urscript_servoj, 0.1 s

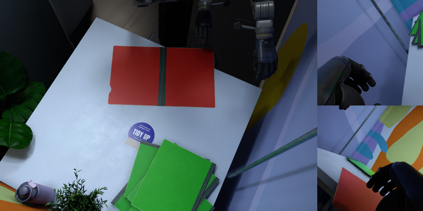R joints 13 -26 -89 83 -106 -101 99, 222 21 796, 64 -27 -72, 66 -29 70, 51, tips 15 14 124, 20 79 125, 4 80 126, -13 80 122, -28 84 110. L joints 36 28 -54 123 11 -79 18, 500 109 955, 36 -9 -93, -90 22 -37, 30, tips 15 -24 124, 21 -70 126, 4 -69 125, -13 -70 121, -27 -72 109. Torso joints 530. Camera 889 -438 2089, -32 11 -94, 32 95 0
servoj([0.2217, -0.4623, -1.5572, 1.4515, -1.8546, -1.7683, 1.7287]) # right
rq_move(120) # right
set_thumb([0.015, 0.014, 0.124]) # right
set_index([0.020, 0.079, 0.125]) # right
set_middle([0.004, 0.080, 0.126]) # right
set_ring([-0.013, 0.080, 0.122]) # right
set_little([-0.028, 0.084, 0.110]) # right
servoj([0.6353, 0.4941, -0.9471, 2.1402, 0.1974, -1.3862, 0.3155]) # left
rq_move(175) # left
set_thumb([0.015, -0.024, 0.124]) # left
set_index([0.021, -0.070, 0.126]) # left
set_middle([0.004, -0.069, 0.125]) # left
set_ring([-0.013, -0.070, 0.121]) # left
set_little([-0.027, -0.072, 0.109]) # left
set_torso([0.530])

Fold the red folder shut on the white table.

servoj([0.2795, -0.4340, -1.6153, 1.2905, -1.9175, -1.8353, 1.8334]) # right
rq_move(141) # right
set_thumb([0.015, 0.018, 0.124]) # right
set_index([0.022, 0.074, 0.125]) # right
set_middle([0.004, 0.075, 0.126]) # right
set_ring([-0.013, 0.075, 0.122]) # right
set_little([-0.027, 0.082, 0.109]) # right
servoj([0.6328, 0.4993, -0.9447, 2.1406, 0.2002, -1.3901, 0.3181]) # left
rq_move(174) # left
set_middle([0.004, -0.070, 0.125]) # left
set_ring([-0.013, -0.069, 0.121]) # left
set_torso([0.528])
